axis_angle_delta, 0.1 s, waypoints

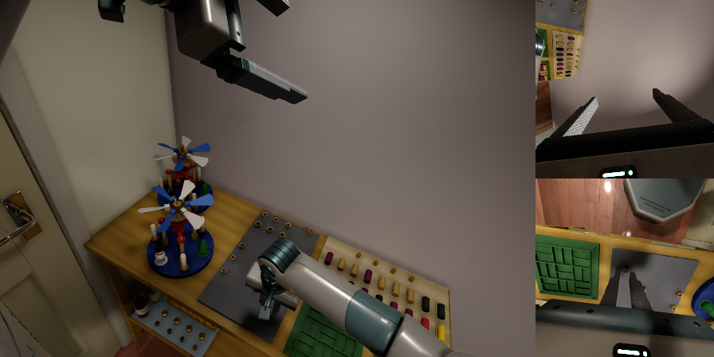R 512 -117 871, 11 3 -99, -19 98 1, 22. L 518 -40 1504, 87 -20 -44, 46 64 61, 128. Base. Camera 163 -259 1610, 66 40 -63, 60 -79 12

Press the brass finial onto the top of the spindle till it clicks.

right position: 0.0 0.0 -0.4; rotation: -0.02 -0.99 0.12 0.1
left position: 0.0 0.0 0.0
base: 0.0 -0.1 0.0
